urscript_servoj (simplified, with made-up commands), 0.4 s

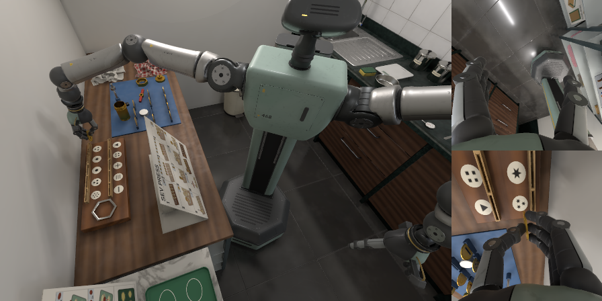R joints 35 98 -58 56 -68 16 107, 267 -840 913, 8 -10 -99, 60 -79 13, 0, tips 0 -9 145, 23 6 147, 0 6 147, -23 7 146. L joints -23 131 17 121 -59 25 -127, 435 372 1035, 0 0 -100, 0 -100 0, 126, tips 0 76 145, 23 -74 147, 0 -74 147, -23 -74 147. Torso joints 736. Base. Camera 730 -34 1706, -59 -16 -79, -32 95 4
right: servoj([0.6154, 1.7115, -1.0048, 0.9728, -1.1823, 0.2777, 1.8677])
right: rq_move(255)
right: set_thumb([0.000, -0.009, 0.145])
right: set_index([0.023, 0.006, 0.147])
right: set_middle([0.000, 0.006, 0.147])
right: set_ring([-0.023, 0.007, 0.146])
left: servoj([-0.4025, 2.2858, 0.2968, 2.1174, -1.0364, 0.4406, -2.2176])
left: rq_move(0)
left: set_thumb([0.000, 0.076, 0.145])
left: set_index([0.023, -0.074, 0.147])
left: set_middle([0.000, -0.074, 0.147])
left: set_ring([-0.023, -0.074, 0.147])
set_torso([0.736])
set_base([0.000, 0.000, 0.0000])

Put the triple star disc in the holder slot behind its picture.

right: servoj([0.7338, 1.4820, -0.7186, 0.5993, -1.3939, -0.0501, 1.5709])
right: set_thumb([0.000, 0.001, 0.141])
right: set_index([0.023, 0.001, 0.145])
right: set_middle([0.000, 0.001, 0.145])
right: set_ring([-0.023, 0.002, 0.144])
left: servoj([-0.4002, 2.2839, 0.2951, 2.1187, -1.0373, 0.4402, -2.2187])
set_base([0.000, 0.000, -0.0002])
